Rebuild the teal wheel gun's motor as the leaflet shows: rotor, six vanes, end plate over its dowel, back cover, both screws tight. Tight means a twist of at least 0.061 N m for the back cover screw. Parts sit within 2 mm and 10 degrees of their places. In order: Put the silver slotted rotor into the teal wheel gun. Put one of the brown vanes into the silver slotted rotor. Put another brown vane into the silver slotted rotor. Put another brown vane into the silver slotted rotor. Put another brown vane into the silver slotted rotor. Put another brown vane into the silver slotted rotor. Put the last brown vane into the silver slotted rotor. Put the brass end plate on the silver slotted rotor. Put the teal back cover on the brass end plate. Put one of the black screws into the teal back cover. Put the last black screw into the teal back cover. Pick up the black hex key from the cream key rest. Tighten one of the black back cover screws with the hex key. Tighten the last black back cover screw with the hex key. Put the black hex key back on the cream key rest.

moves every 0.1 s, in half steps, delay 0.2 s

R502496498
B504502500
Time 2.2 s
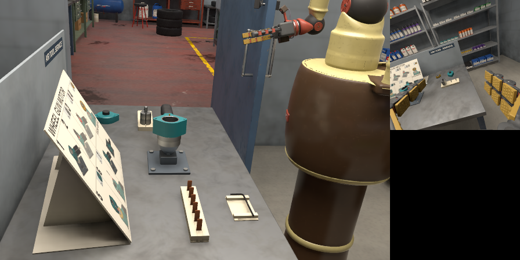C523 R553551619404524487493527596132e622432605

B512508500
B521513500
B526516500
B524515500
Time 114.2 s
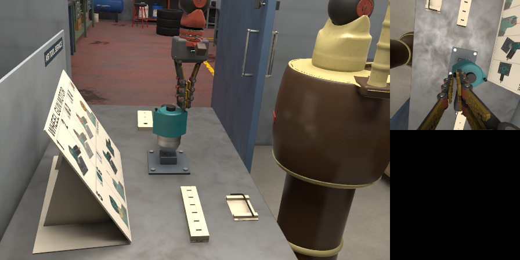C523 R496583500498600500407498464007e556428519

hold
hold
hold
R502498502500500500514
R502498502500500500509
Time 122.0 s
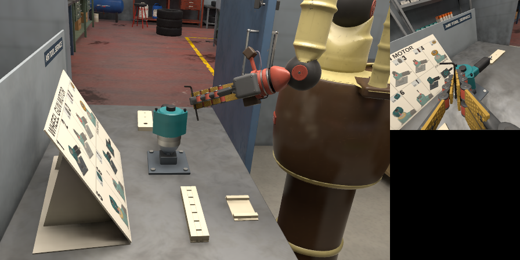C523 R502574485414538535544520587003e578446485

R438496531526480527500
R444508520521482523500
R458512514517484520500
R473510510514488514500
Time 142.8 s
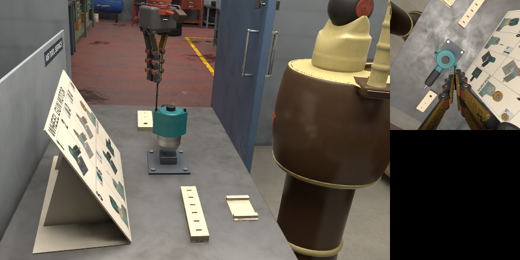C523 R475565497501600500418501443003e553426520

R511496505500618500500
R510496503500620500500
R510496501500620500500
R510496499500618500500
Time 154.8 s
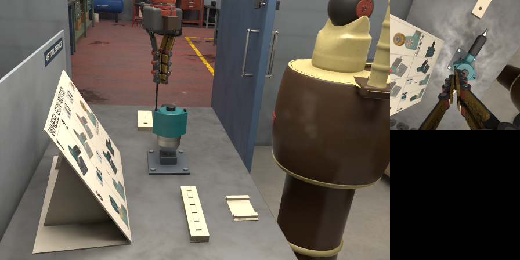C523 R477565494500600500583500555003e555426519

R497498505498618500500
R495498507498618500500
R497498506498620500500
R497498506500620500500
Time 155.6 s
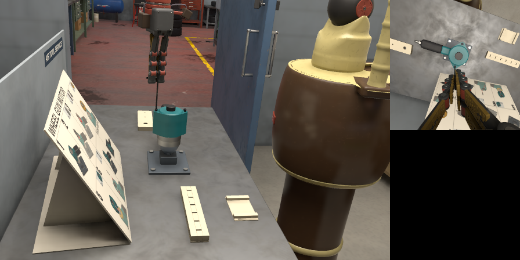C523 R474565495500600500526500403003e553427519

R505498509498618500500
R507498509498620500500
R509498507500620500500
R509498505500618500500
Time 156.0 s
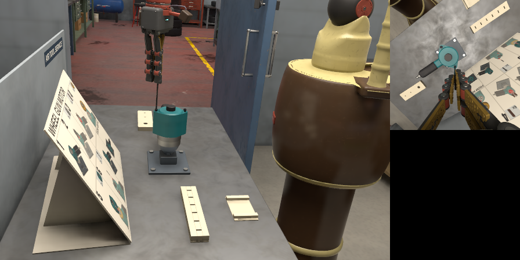C523 R475565497500600500451500413003e553427520

R509498505500618500500
R510498503500618500500
R510498503500618500500
R510498501500618500500
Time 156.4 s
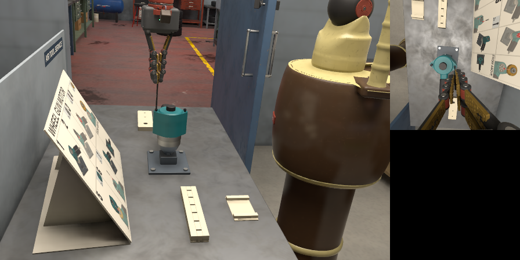C523 R476565498500600500400500495003e554426520

R508496499498618500500
R508496499500610500500
R506490499500558500500
R502486502500496500500
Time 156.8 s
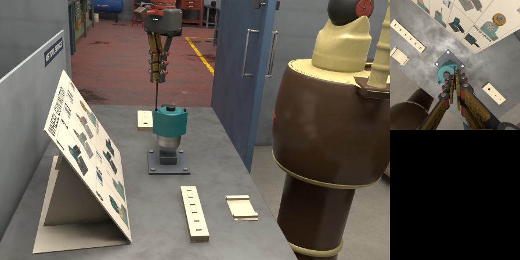C523 R477565497500600500425500567003e555426520

R501484504500440500500
R499490506502402500500
R497496506502388500500
R495498505500386500500
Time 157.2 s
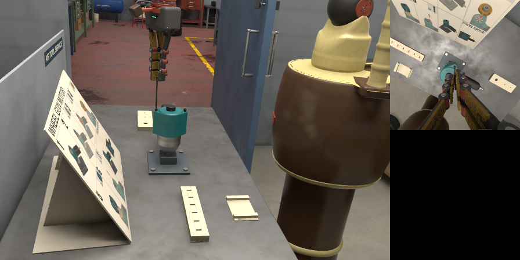C523 R477563497500600500430500571003e556425521

R494498503500384500500
R494496501500384500500
R496496499500384500500
R498496498500384500500
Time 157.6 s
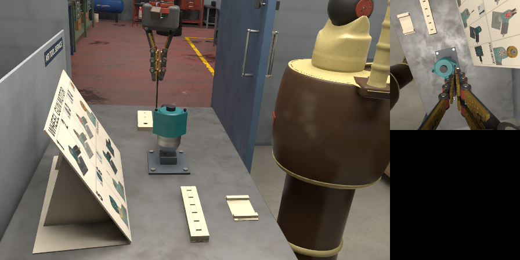C523 R476564498500600500400500493003e555426521

R497496496500384500500
R499496496502384500500
R501498496502382502500
R501498496500382500500
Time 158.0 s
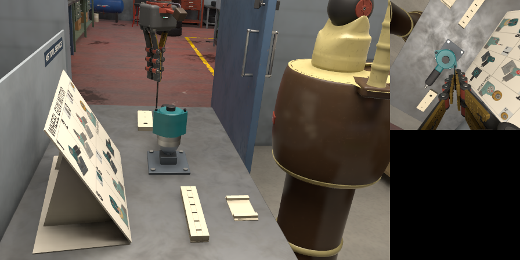C523 R475563497500600500441500419003e554426520

R503496495500384500500
R505496495500384500500
R507498495500384500500
R508498497500384500500
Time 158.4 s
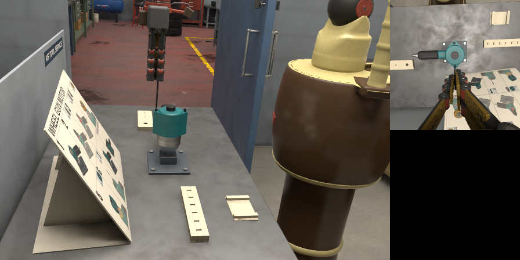C523 R474564495500600500535500406003e554426519

R508496499500384502500
R510496499500384502500
R510496501502384500500
R510496503502384500500
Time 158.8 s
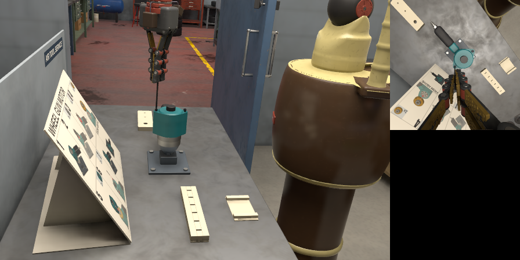C523 R476564494500600500594500467003e555426519

R508496503500384500500
R509496505500384500500
R507496507500384500500
R507496507500390502500
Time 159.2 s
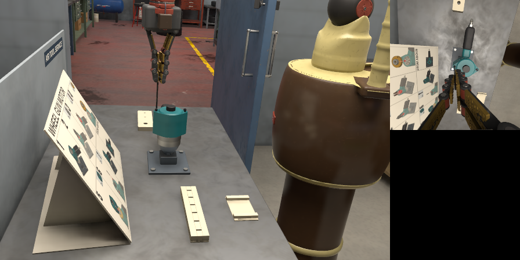C523 R477564494500600500591500541003e555426519

R505498505500432502500
R505496503500476500500
hold
hold
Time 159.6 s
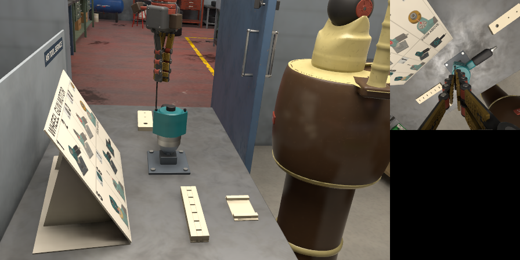C523 R478564495500600500541500591003e556425520

R501498504500500500500
R501500504
R502500502
R502500502
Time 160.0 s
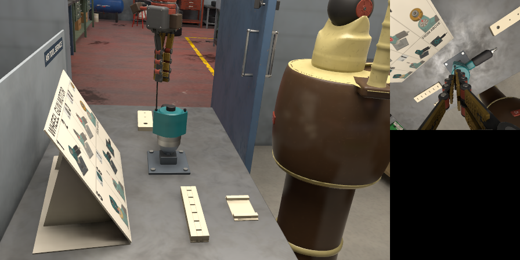C523 R478564495500600500539500592003e555426520

R504500501
R504500501
hold
hold
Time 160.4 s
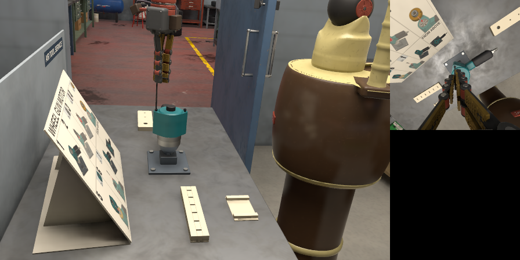C523 R478565495500600500539500592003e555426520

hold
R500496500500546500500
R500498498498594500500
R497498496500612500500
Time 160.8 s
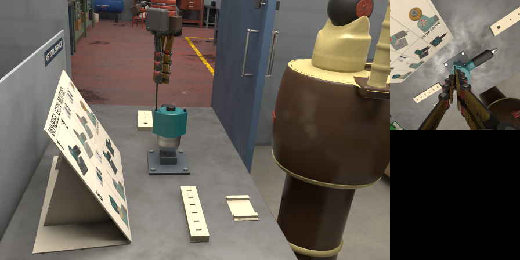C523 R478565495500600500551500586003e555426519

R498498498500612500500
R496498499500612500500
R496498501498614500500
R496498503498614502500
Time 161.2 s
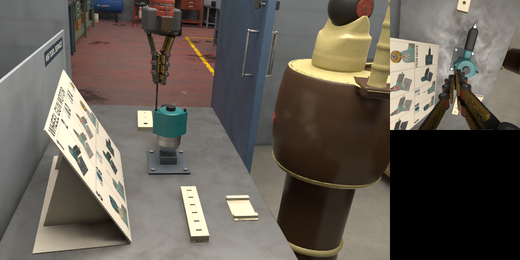C523 R477565494500600500596500530003e554426519

R497498505498614502500
R497498505500612500500
R497498506500612500500
R497498508498614500500
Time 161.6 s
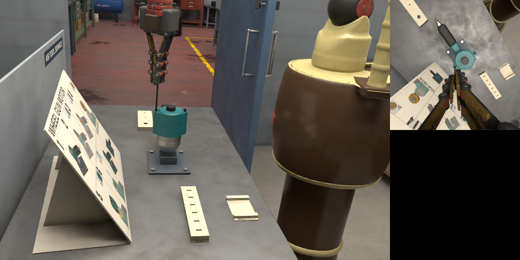C523 R475565494500600500579500439003e553427519

R499496510498614500500
R501496510498614500500
R501496510500614500500
R503496508500612500500
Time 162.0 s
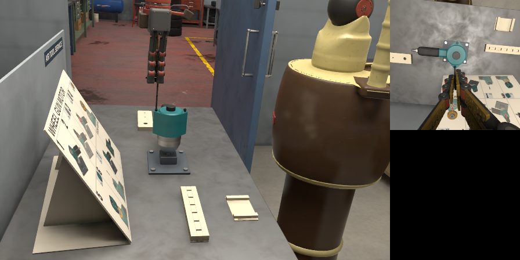C523 R474565496500600500506500400003e553427520

R505496507500612500500
R507496507500612502500
R507496507500614502500
R509498507500614500500
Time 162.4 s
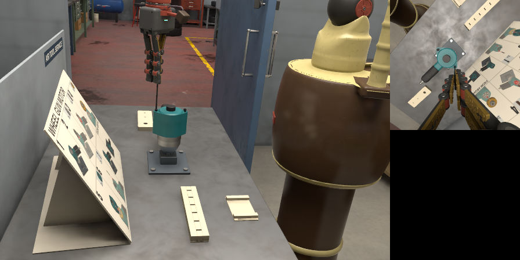C523 R475565497500600500429500430003e553427520

R509498505498612500500
R509498505500612500500
R510496503500614500500
R510498501500614502500
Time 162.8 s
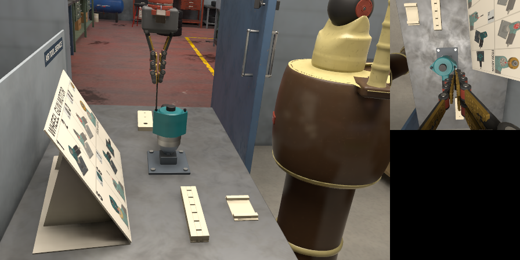C523 R476565498500600500400501507003e554427521

R510496499500604502500
R506490499500554500500
R502486502500496498500
R499486504500442498500
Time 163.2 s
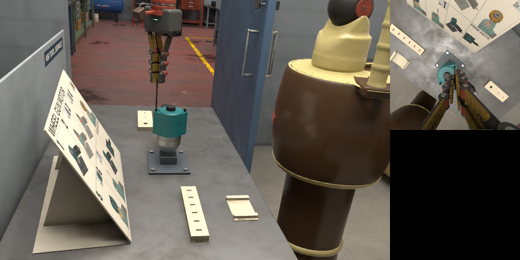C523 R477565497500600500426500568003e555426520

R497494507500406500500
R497496505500390502500
R496496501500388500500
R496498501502388500500
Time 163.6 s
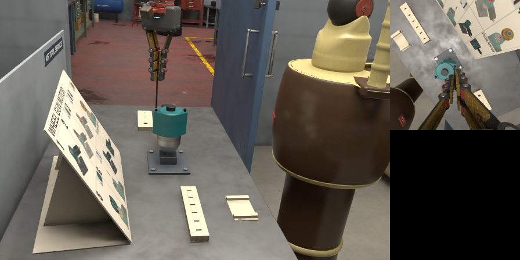C523 R476564498500600500401500514003e555426521

R496498499502388500500
R498496498500388500500
R498496498500388500500
R500496498500388500500
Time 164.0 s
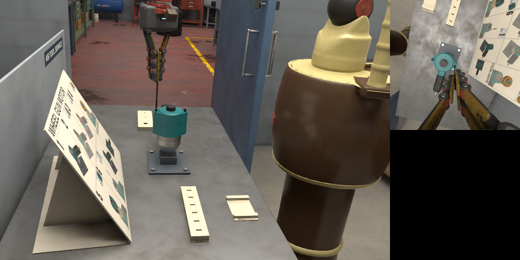C523 R475564497500600501417501444003e554426520

R499496496500396500500
R502498498500436500500
R502498500500478500500
Re488498498
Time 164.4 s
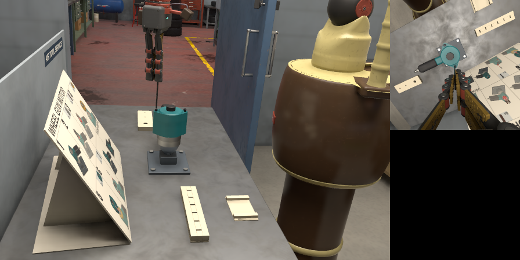C523 R474564496500600500481500402003e554427520

hold
hold
R505496503500498500500
R504498501
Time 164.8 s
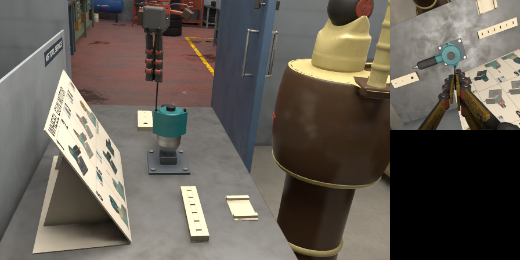C523 R474564496500600500484500401003e553427520

hold
R502500502
R502500502
R503502504
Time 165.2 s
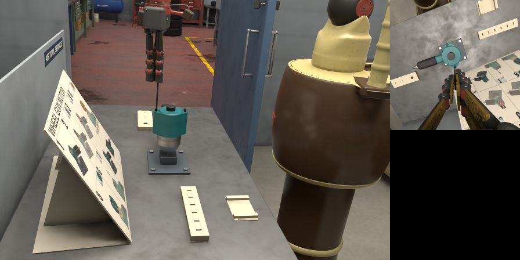C523 R474564496500600500485500401003e553427519

hold
hold
hold
R505496503500534502500
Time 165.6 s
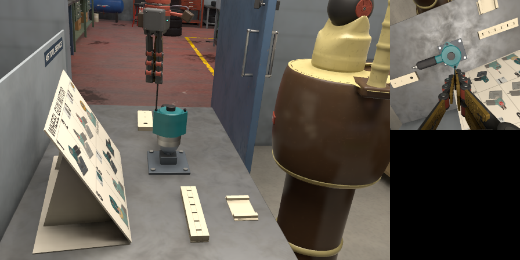C523 R474565496501600500485500401003e553427520

R505496505500568502500
R505496507500580500500
R505496507500578500500
R505496505500564500500
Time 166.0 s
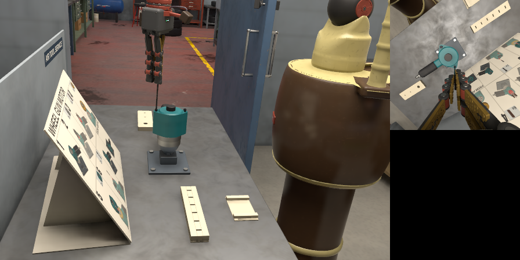C523 R475565497500600500454500411003e553427520

R505496505500548500500
R505496505500540500500
R505496503500538500500
R505496503500538500500
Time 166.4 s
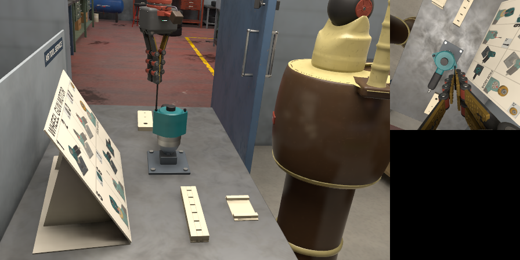C523 R475565497500600500420500440003e553427520

R505496503500540500500
R506496503500540502500
R506496503502538502500
R505496503502528500500
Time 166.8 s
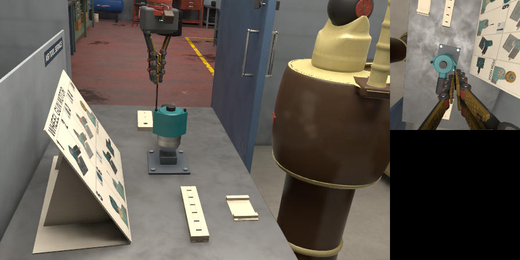C523 R476565498500600500405500469003e554426520

R505496503500518500500
R502496502500496500500
hold
hold
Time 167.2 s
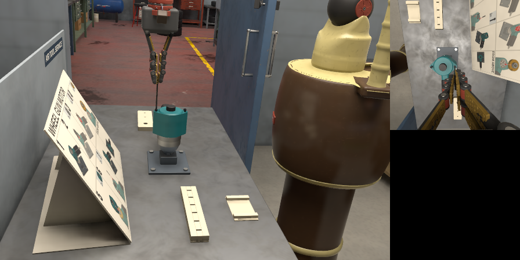C523 R476565498500600500402500482003e554426520

hold
hold
R505496503498510500500
R505496503498520500500
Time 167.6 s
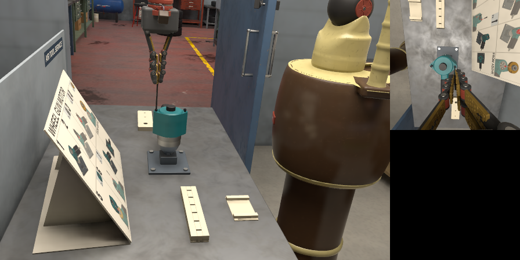C523 R476565498500600501402500478003e554426520

R505496503500526500500
R504496501500526500500
R504496501500516502500
hold
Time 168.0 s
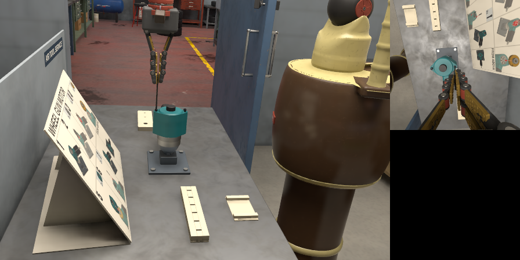C523 R476565498500600500400500492003e554426520

hold
hold
R502488502500492500500
R500478502500476500500
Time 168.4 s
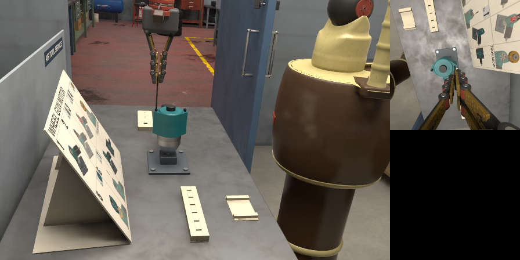C523 R476565498500600500400500496003e554426520

R498468502500442500500
R500462502500410500500
R514480502500394500500
R524494501500390500500
